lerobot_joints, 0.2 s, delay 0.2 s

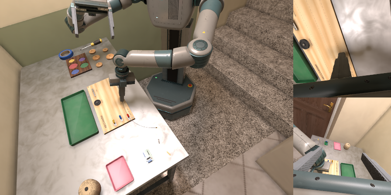R joints 72 41 -35 130 -120 87 19, 627 -139 1224, 75 47 -46, 63 -71 32, 128. L joints 79 8 -88 84 -113 79 -62, 675 -85 859, 25 -13 -96, -62 74 -26, 0. Torso joints 678. Camera 1055 316 1529, -52 -32 -79, -40 91 -10
{"right_j1.pos": 72.2, "right_j2.pos": 41.0, "right_j3.pos": -35.5, "right_j4.pos": 130.3, "right_j5.pos": -119.8, "right_j6.pos": 86.9, "right_j7.pos": 19.0, "right_grip.pos": 100, "left_j1.pos": 79.3, "left_j2.pos": 8.0, "left_j3.pos": -87.6, "left_j4.pos": 83.7, "left_j5.pos": -113.3, "left_j6.pos": 78.8, "left_j7.pos": -62.1, "left_grip.pos": 0, "t1.pos": 678.2}

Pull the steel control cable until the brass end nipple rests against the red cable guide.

{"right_j1.pos": 72.2, "right_j2.pos": 41.0, "right_j3.pos": -35.5, "right_j4.pos": 130.3, "right_j5.pos": -119.8, "right_j6.pos": 86.9, "right_j7.pos": 19.0, "right_grip.pos": 100, "left_j1.pos": 80.1, "left_j2.pos": 6.9, "left_j3.pos": -90.9, "left_j4.pos": 94.5, "left_j5.pos": -113.3, "left_j6.pos": 79.7, "left_j7.pos": -69.4, "left_grip.pos": 0, "t1.pos": 678.2}
